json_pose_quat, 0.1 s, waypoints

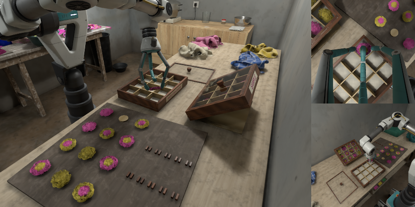R 467 99 85, 29 -28 -91, -92 -33 -20, 54, tips 0 -33 200, 32 18 200, 27 -15 166. Base. Camera 879 -474 472, -48 68 -56, 82 57 -1
{"arm": {"position": [0.467, 0.099, 0.085], "rotation": [0.025, 0.788, -0.580, 0.206], "gripper": 0.054, "thumb": [0.000, -0.033, 0.200], "index": [0.032, 0.018, 0.200], "middle": [0.027, -0.015, 0.166]}, "base": [0.000, 0.000, 0.000]}

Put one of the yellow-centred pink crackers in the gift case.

{"arm": {"position": [0.468, 0.099, 0.081], "rotation": [0.023, 0.788, -0.579, 0.208], "gripper": 0.039, "thumb": [0.000, -0.028, 0.199], "index": [0.026, 0.011, 0.199], "middle": [0.027, -0.016, 0.166]}}
